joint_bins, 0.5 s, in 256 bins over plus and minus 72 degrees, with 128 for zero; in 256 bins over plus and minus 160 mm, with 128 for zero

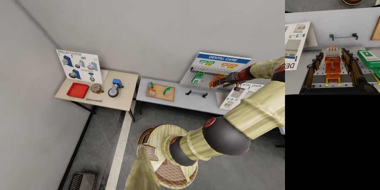R joints 36 24 14 94 15 36 -48, 592 -353 248, 26 -1 -96, -2 100 -1, 68. Torso joints 274. Base. Camera 39 200 944, 42 9 -90, 21 -98 0

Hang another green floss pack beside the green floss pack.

120 115 132 147 109 120 184 131 128 128 128 128
